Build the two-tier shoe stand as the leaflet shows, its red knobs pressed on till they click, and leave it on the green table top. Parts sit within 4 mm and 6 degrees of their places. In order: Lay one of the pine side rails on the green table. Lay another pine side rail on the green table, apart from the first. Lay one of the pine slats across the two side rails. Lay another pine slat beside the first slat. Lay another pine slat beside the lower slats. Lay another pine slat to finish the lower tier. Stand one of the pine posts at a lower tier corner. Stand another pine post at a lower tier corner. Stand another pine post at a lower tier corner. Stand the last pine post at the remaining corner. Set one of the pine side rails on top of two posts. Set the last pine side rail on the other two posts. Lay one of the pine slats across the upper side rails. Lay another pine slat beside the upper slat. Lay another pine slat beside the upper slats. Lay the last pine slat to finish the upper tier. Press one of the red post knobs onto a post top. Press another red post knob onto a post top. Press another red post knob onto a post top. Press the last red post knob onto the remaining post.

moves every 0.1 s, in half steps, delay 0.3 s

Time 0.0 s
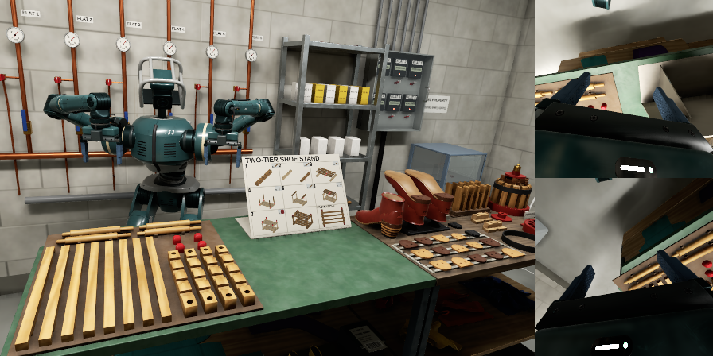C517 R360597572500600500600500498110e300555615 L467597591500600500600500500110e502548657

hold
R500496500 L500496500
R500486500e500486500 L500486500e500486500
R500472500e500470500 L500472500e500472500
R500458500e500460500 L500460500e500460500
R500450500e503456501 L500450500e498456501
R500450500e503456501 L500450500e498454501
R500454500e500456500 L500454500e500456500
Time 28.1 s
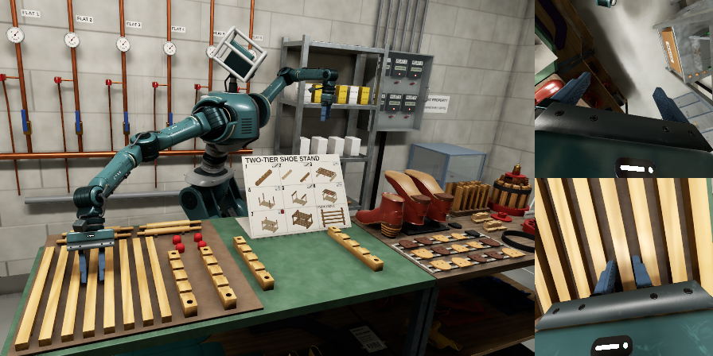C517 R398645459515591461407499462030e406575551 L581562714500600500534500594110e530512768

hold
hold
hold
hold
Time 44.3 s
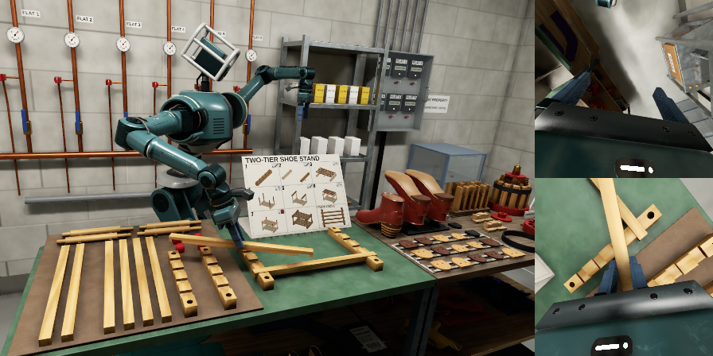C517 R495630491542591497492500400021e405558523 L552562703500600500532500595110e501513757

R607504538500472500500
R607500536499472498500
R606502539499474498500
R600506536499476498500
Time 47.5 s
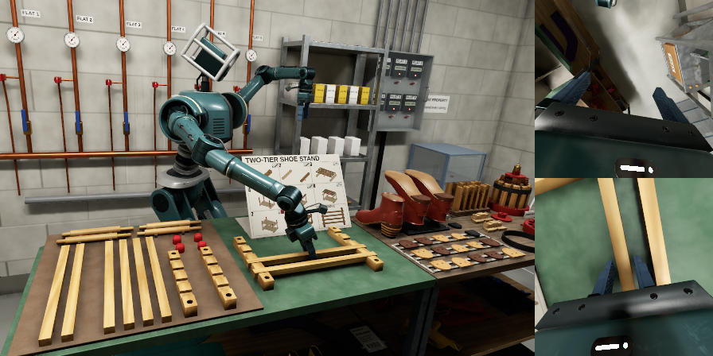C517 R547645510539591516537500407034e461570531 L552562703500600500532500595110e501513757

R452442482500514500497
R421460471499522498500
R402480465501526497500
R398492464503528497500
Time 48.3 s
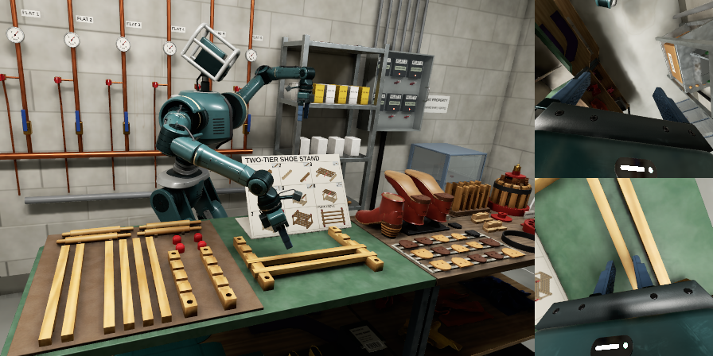C517 R525633502543590507516500401031e436561521 L552562703500600500533500595110e501513757

R395498463499528498500
R393498464499528498500
R394496461501528497500
R394496461501528496500
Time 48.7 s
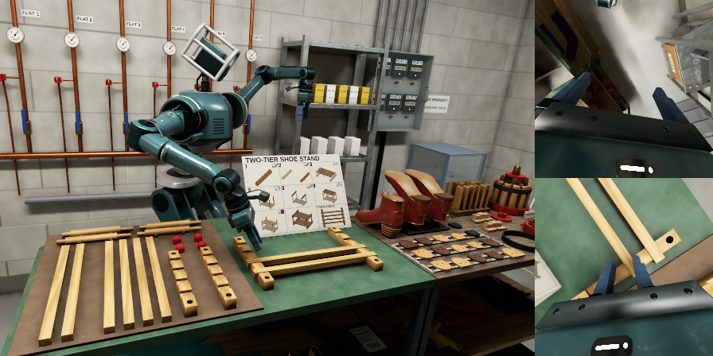C517 R502632494547588498495500400031e414559521 L552562703500600500532500595110e501513757

R395496463499530496500e421498535
R393498462499530498500e426502537 Le500504500
R394496461499528498500e432502542
R394496461499528498500
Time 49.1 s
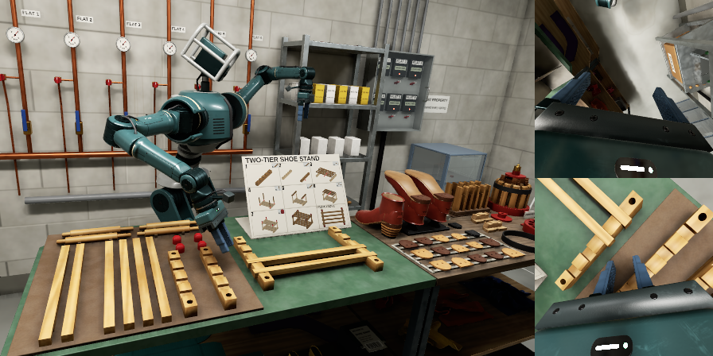C517 R480631486547587488475500403031e395558526 L552562703500600500532500595110e501513757

R393498462499528498500
R393500462499528498500
R393500462497528497500
R393502462497530497500e457502535
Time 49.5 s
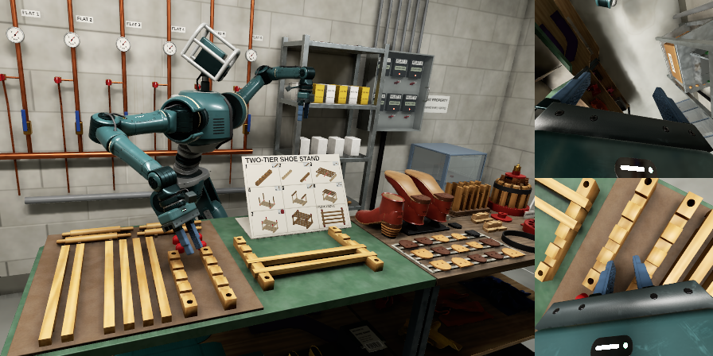C517 R458630478545586477455500411031e380558534 L552562703500600500532500595110e501513757

R391504462497530499500e463506533
R393506462499528498500e471510533
R393508462497528499500e474508530
R393510462497528499500
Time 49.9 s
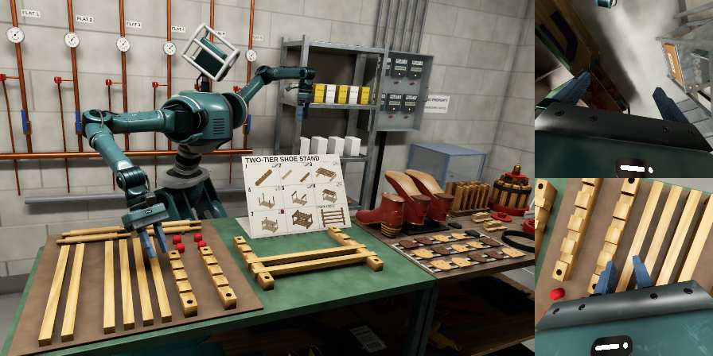C517 R435630470541585467437500422031e370557542 L552562703500600500532500595110e501513757

R393510462497530499500
R391510462497530499500
R393510462497528499500
R396510465497528499500e494524508
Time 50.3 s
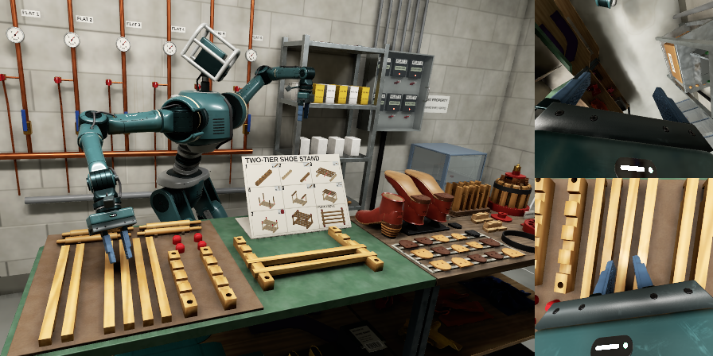C517 R413632462534584458423500436031e365559548 L552562703500600500532500595110e501513757

R407508468497524499500e498520507
R422508473497520499500e502516499
R445506480498516501500e503512497
R467504488498510501500e502508499
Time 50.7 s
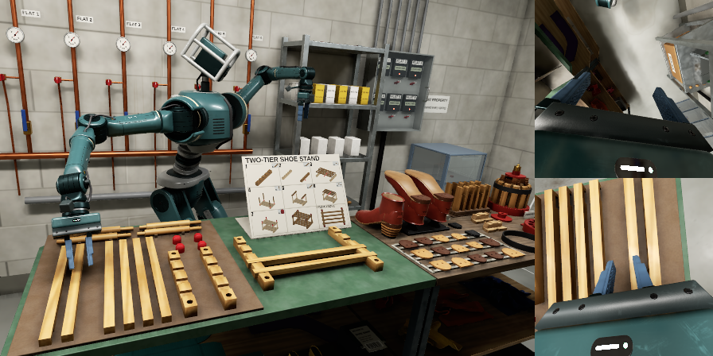C517 R391634455526583451412500453031e363562551 L552562703500600500532500595110e501513757

R481500494e501502502
R491500497500502500500
hold
hold
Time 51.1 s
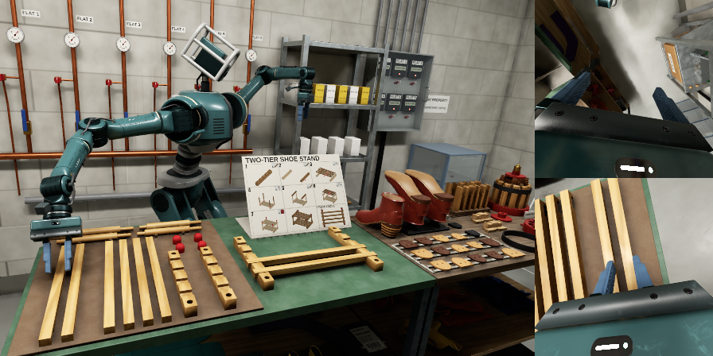C517 R380635451522582447408500462031e363565551 L552562703500600500533500595110e501513757

hold
R501524502
R500546500
R501552497
R502542499
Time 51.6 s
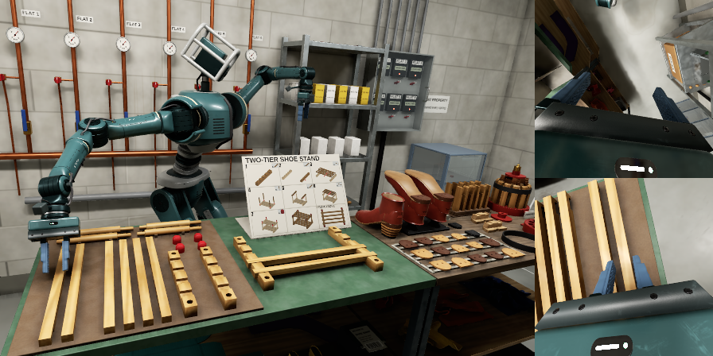C517 R380635451521582447407500463031e363565551 L552562703500600500532500595110e501513757

R501524502
R498508501
hold
R500500500500500500469
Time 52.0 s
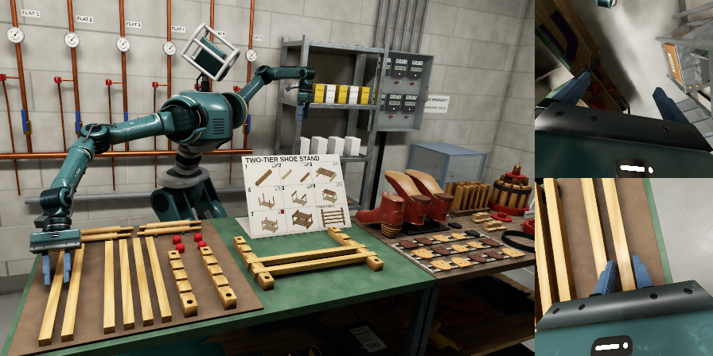C517 R380644451521582447407500462031e365570549 L552562703500600500532500595110e501513757

hold
hold
hold
hold
